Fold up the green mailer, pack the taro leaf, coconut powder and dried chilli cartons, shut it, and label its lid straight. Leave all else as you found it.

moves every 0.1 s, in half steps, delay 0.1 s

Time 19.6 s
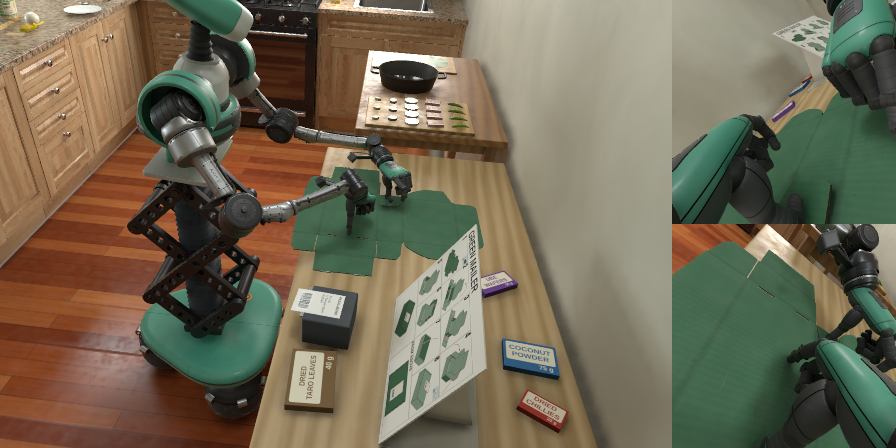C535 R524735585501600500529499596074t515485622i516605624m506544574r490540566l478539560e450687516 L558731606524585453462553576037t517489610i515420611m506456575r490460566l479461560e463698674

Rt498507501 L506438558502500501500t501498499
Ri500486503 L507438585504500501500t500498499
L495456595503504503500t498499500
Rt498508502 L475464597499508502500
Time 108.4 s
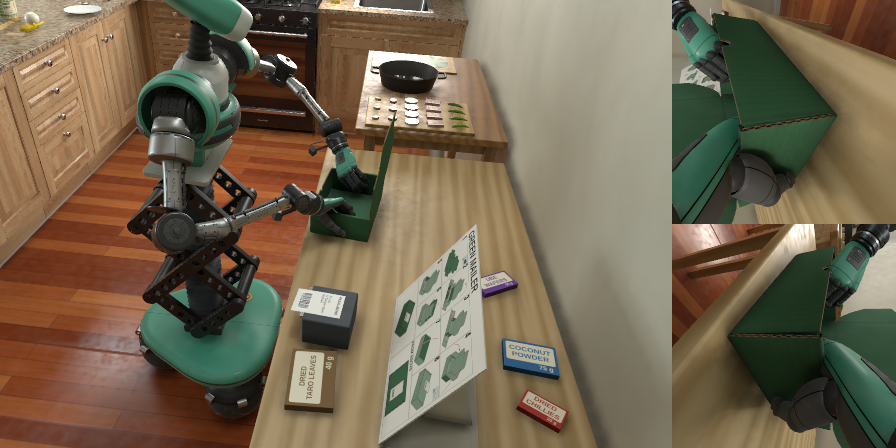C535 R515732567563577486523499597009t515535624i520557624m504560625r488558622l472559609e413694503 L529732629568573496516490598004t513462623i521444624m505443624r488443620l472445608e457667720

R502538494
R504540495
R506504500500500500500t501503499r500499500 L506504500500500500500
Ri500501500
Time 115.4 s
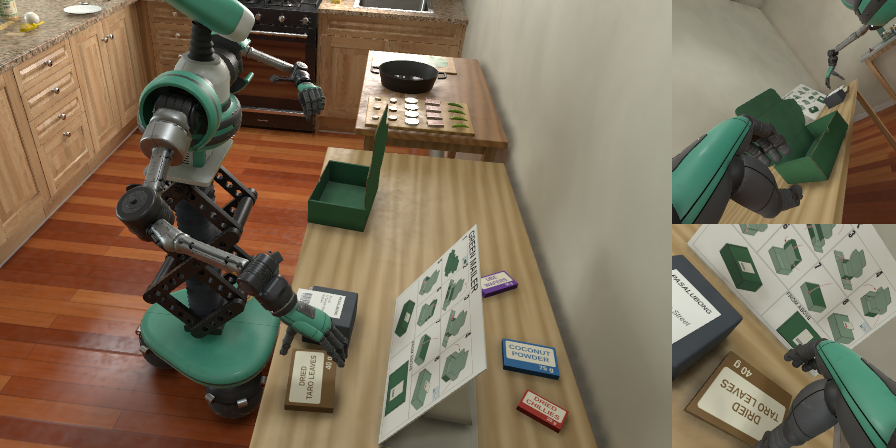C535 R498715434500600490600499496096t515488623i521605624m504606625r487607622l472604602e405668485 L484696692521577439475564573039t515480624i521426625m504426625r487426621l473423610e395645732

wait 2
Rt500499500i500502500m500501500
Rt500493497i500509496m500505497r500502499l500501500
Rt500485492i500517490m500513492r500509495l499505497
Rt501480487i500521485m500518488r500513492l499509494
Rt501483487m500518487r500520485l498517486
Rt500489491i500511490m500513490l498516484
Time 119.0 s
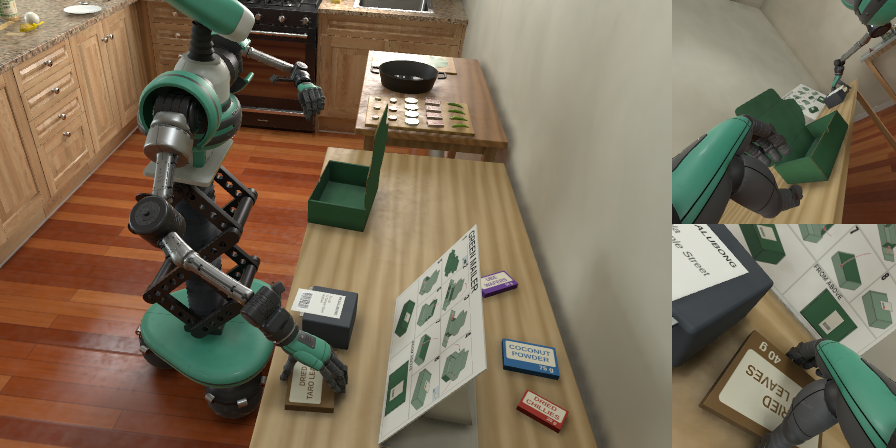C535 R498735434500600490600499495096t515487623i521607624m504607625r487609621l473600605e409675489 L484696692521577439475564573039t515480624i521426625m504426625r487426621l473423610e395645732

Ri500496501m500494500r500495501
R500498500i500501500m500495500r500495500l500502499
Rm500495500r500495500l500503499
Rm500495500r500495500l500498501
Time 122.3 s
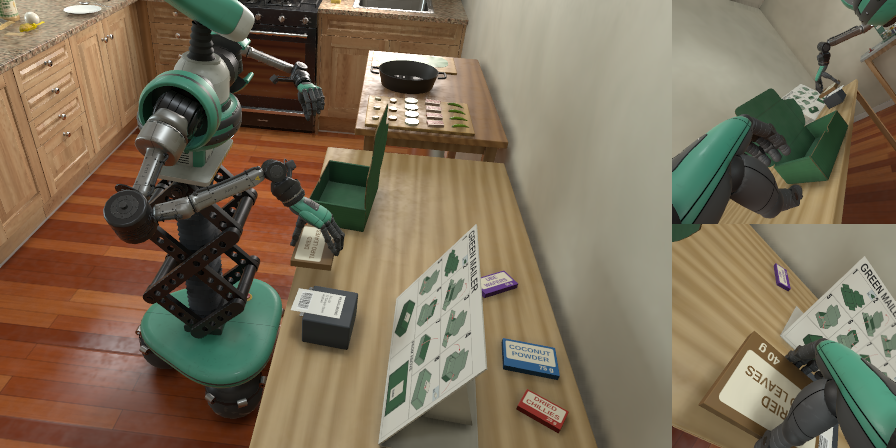C535 R497704516499599490599499487096t515489623i521602625m504600626r488600622l472596607e397672488 L484696692521577439475564573039t515480624i521426625m504426625r487426621l473423610e395645733

R502496609502504501500e582538515
R508498609502504501500e592574544
R516498614503502500500
R522502613503502500500
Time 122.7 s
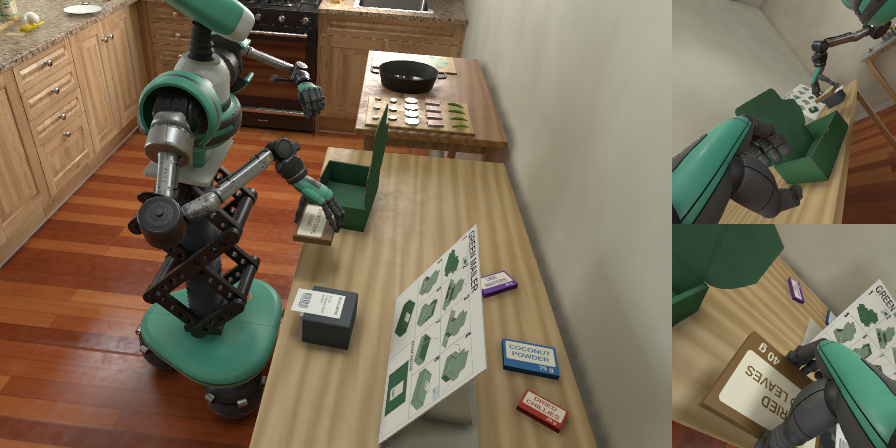C535 R498704542499599490599500484096t515489623i521602625m504600626r488600622l472596607e419683495 L484696691521577439475564573039t515480624i521426625m504426625r487426621l473423610e395645732

R528504613
R530506610500502500500
R532508608500502500500
R533508609500502500500t499514503r500497501
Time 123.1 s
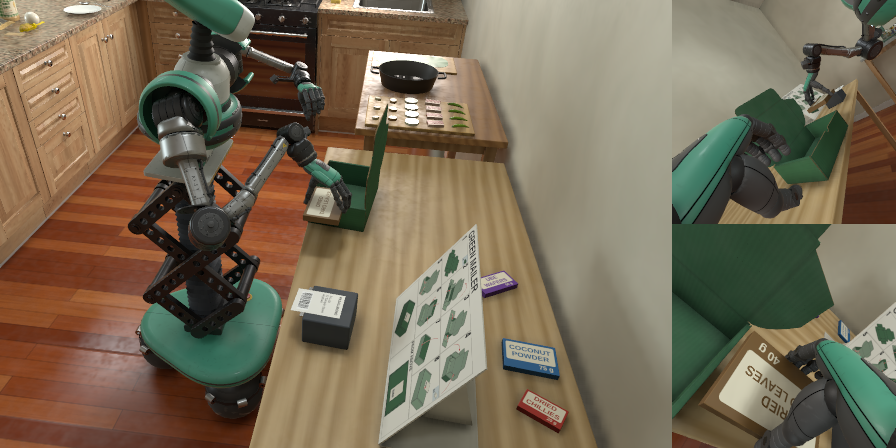C535 R503705563499600490598500482096t515489623i521602625m504600626r488600622l472596607e435692509 L484696692521577439475564573039t515480624i521426625m504426625r487426621l473423610e395645732

R534506608502502501500
R533506607503504500500
R533508607501504498500
R533508607
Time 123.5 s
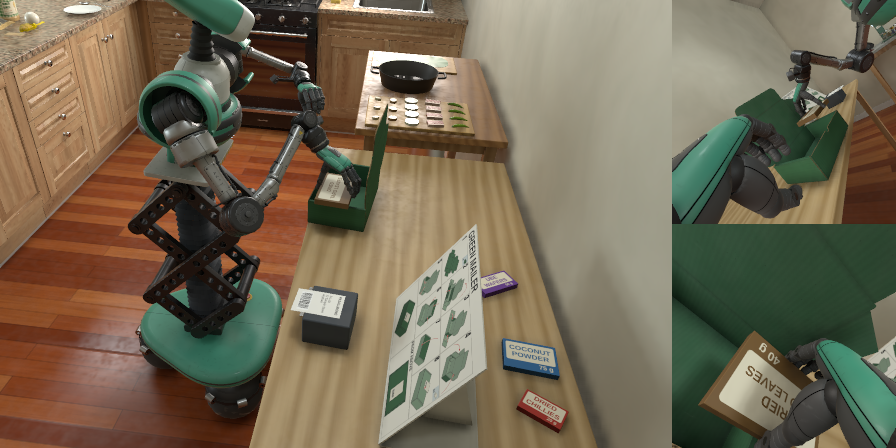C535 R511707590498600490598500479096t515489623i521602625m504600626r488600622l472596607e453696535 L484696692521577439475564573039t515480624i521426625m504426625r487426621l473423610e395645732

R533506607501502498500e544484590
R531506600e537480584
R521504562
hold
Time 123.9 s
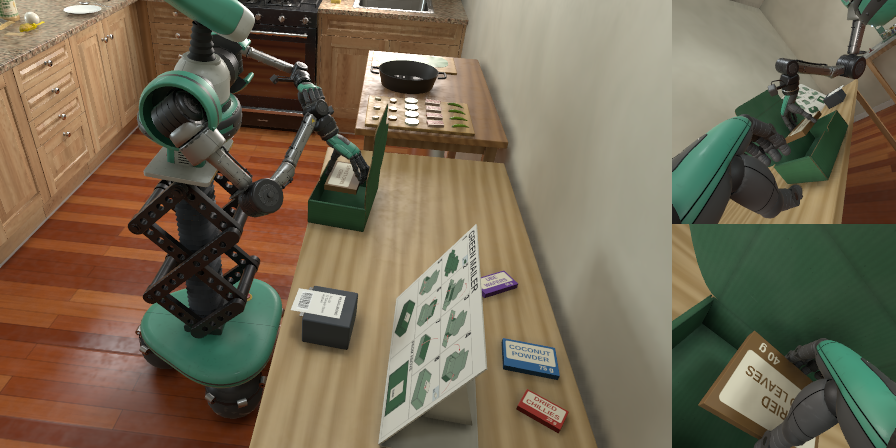C535 R518708612498599490598500478096t515489623i521602625m504600626r488600622l472596607e460692551 L484696692521577439475564573039t515480624i521426625m504426625r487426621l473423610e395645732

R500500497
hold
R498500499500502500500
R500500500
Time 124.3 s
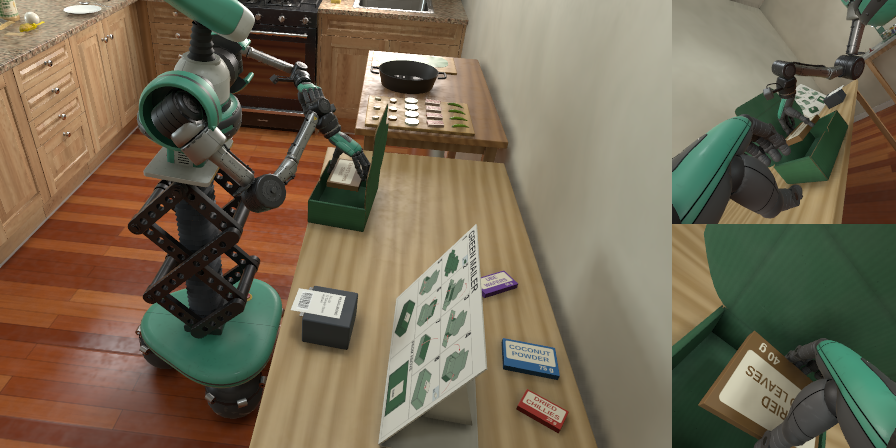C535 R518708612499600490598499478096t515489623i521602625m504600626r488600622l472596607e460692551 L484696691521577439475564573039t515480624i521426625m504426625r487426621l473423610e395645732

R503516503
R505548504500498500500
R505568504
R503570503500498500500
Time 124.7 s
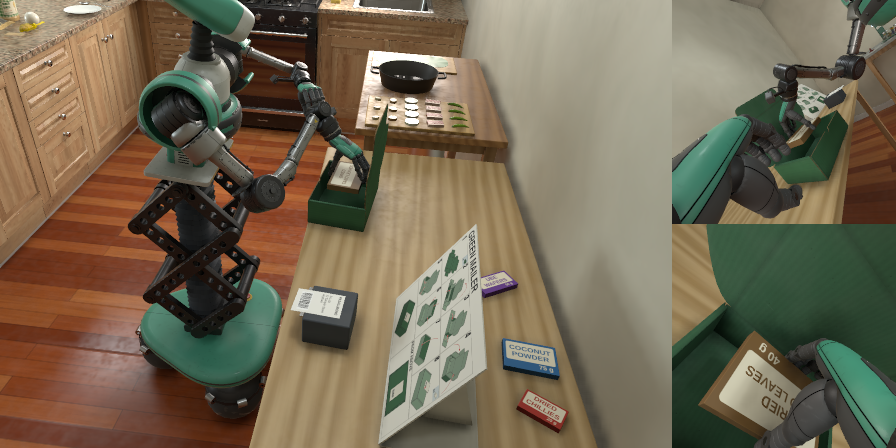C535 R519715613498599490598499478096t515489623i521602625m504600626r488600622l472596607e457695551 L484696692521577439475564573039t515480624i521426625m504426625r487426621l473423610e395645732

R502566501
R500562500
R498552499
R498540499e492504494
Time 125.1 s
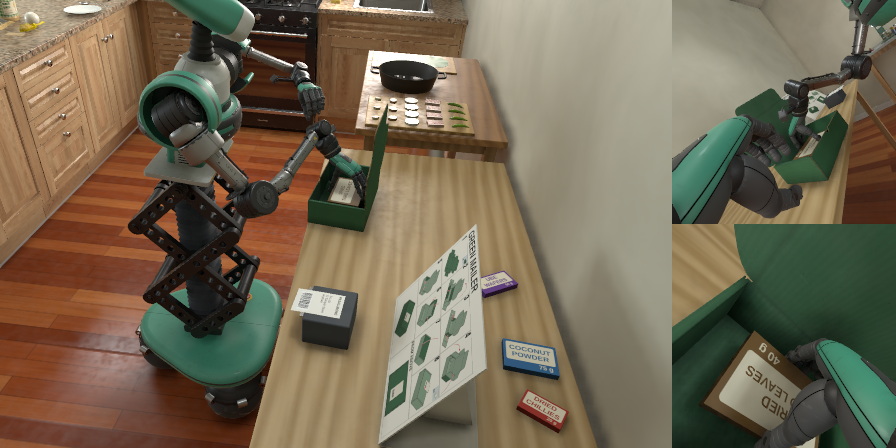C535 R519729613498599490598500479096t515489623i521602625m504600626r488600622l472596607e453698550 L484696692521577439475564573039t515480624i521426625m504426625r487426621l473423610e395645732

R500526500
hold
hold
R500506500
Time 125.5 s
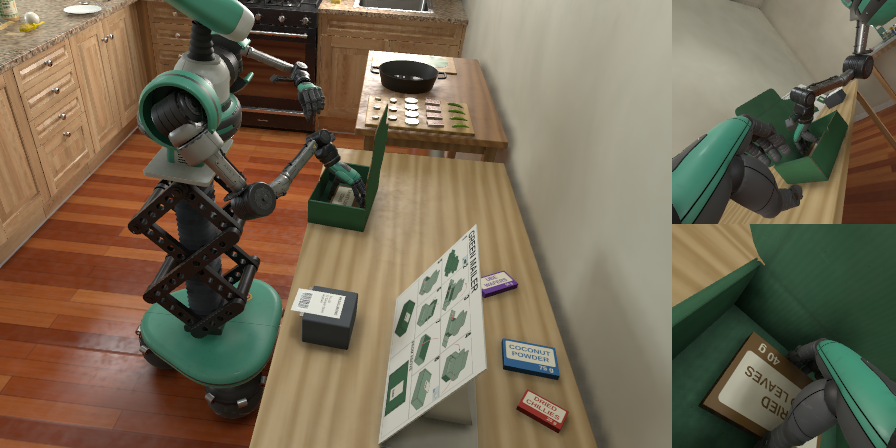C535 R519733613499599490598499479096t515489623i521602625m504600626r488600622l472596607e453698549 L484696692521577439475564573039t515480624i521426625m504426625r487426621l473423610e395645732

R500508500
R498508499t499514503i501495501r500498500
hold
hold
R501504498
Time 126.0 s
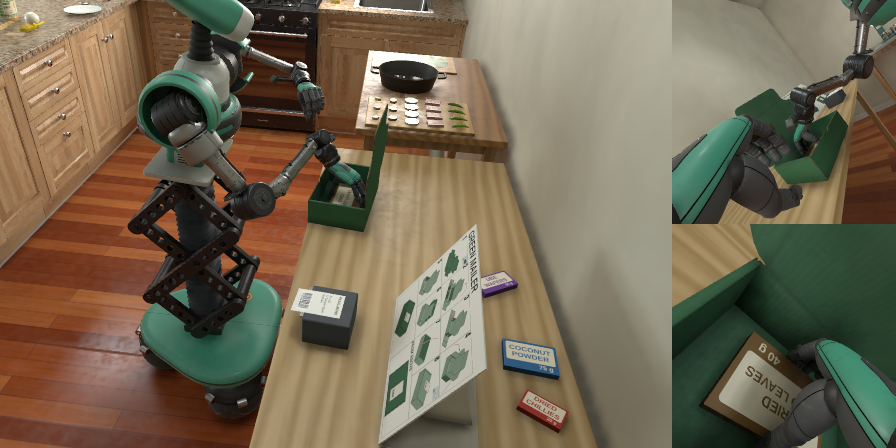C535 R519734613499600490598499479096t514489623i521601625m504600626r487600622l472596607e453698549 L484696692521577439475564573039t515480624i521426625m504426625r487426621l473423610e395645733

R500500500t500510502i500496501m500496500l500501500
R498500499t500503501i500499500m500499500r500499500
Rt500499500i500501500m500501500r500501500
Rt500499500i500501500m500501500r500502500l500501500
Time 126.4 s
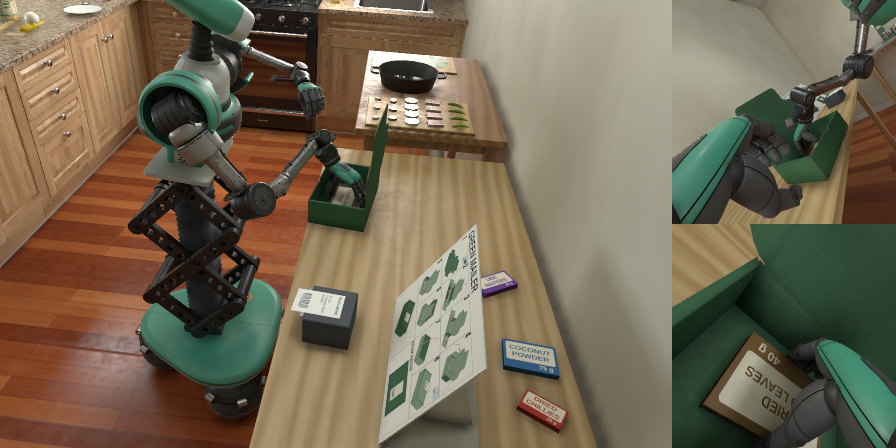C535 R519734613498599490598499479096t514488623i521602625m504600625r487600622l472597606e453698549 L484696692521577439475564573039t515480624i521426625m504426625r487426621l473423610e395645733

Rt500499500i500502500m500502500r500502500l500502499
Rt500499500i500502500m500502501r500503500l500502499
Rt500497498i500504498m500506499r500506499l500506497
Rt500494496i500509495m500509497r500509497l499512493
Ri501511494
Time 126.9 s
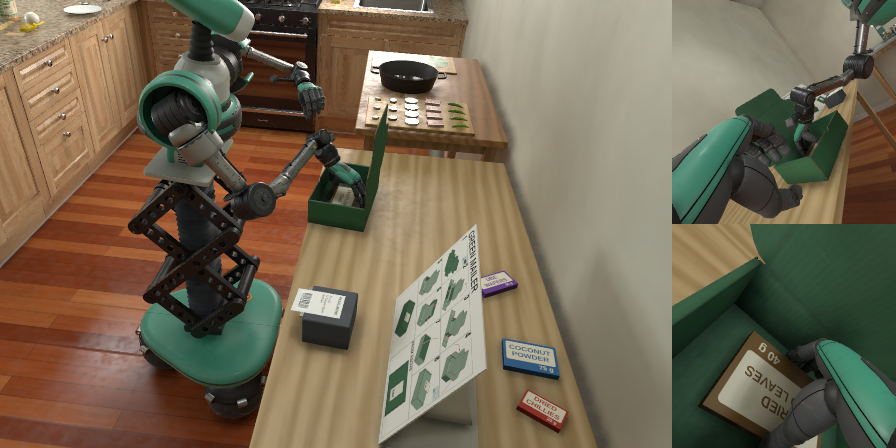C535 R519734613498599490598499479096t514483621i521606624m504605625r487606621l472600605e453698549 L484696692521577439475564573039t515480624i521426625m504426625r487426621l473423610e395645732

R500500500t501499500i501511494l500506496
Rt501502501i501505497l500504497
Ri500501499
Rt500501500l499502498
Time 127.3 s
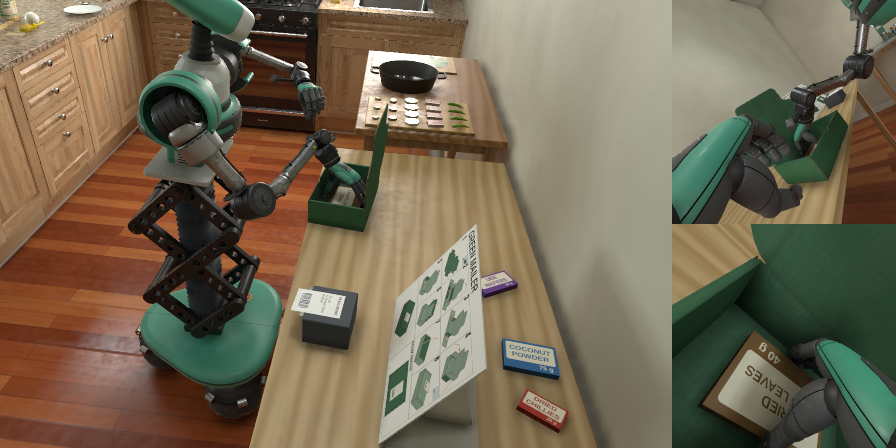C535 R519734613498599490598499479096t515482621i521612622m504612623r487612619l473607601e453698549 L484696692521577439475564573039t515480624i521426625m504426625r487426621l473423610e395645732

hold
hold
hold
R500454500l500502498
R498410499
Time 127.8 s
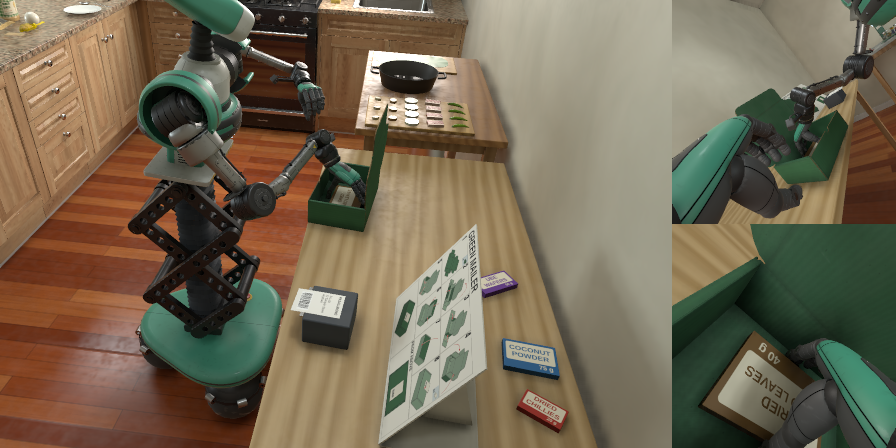C535 R519733613498599490598500479096t515482620i521609623m504612623r487612619l472606601e454698550 L484696692521577439475564573039t515480624i521426625m504426625r487426621l473423610e395645732

R498392496
R498400487t500501500i500503498m500499500l499502499e528474500
R488422458e516484472
R481448424 L500500500
